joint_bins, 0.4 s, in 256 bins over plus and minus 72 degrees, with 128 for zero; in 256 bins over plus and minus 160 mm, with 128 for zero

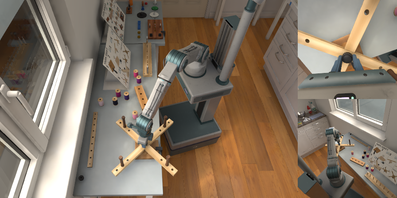R joints -40 56 0 73 1 51 -106, 543 410 860, 0 1 -100, -56 -83 -1, 32. Torso joints 539. Base. Camera 702 989 2065, -18 -58 -79, -96 29 0

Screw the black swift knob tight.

118 129 111 127 145 130 200 0 128 128 128 128
